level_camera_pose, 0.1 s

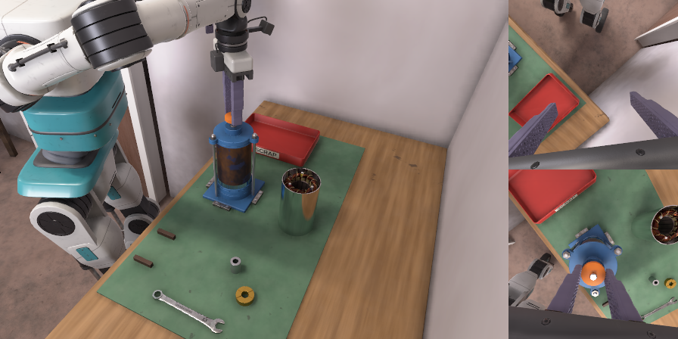R -39 478 757, 0 100 0, 37 0 -93, 41. L -99 435 1133, 0 100 0, -50 0 86, 128. Base. Camera 737, 2 65 76, 100 -2 0
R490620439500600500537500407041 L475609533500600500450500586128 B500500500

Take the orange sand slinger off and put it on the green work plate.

R490613439500600500536500407031
